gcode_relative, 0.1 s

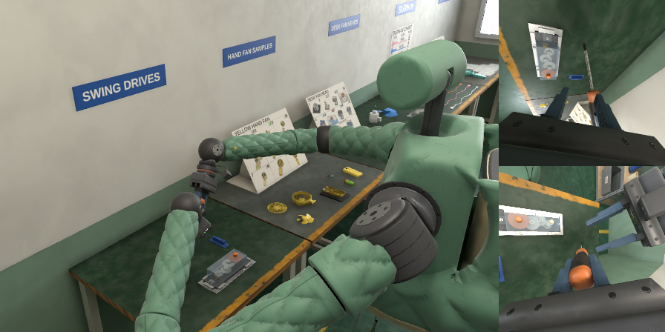R 722 -52 230, -7 62 -78, -3 78 62, 29. L 686 13 211, 26 -58 -77, 92 -10 39, 48. Base. Camera 14 1001 1022, 39 -80 -45, -90 -44 0

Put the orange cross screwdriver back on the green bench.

T1 G91 G1 X0.0 Y0.0 Z0.0 A0.0 B0.0 C0.0 S0.5
T2 G91 G1 X9.0 Y-2.4 Z9.1 A-2.9 B6.4 C2.0 S48.3
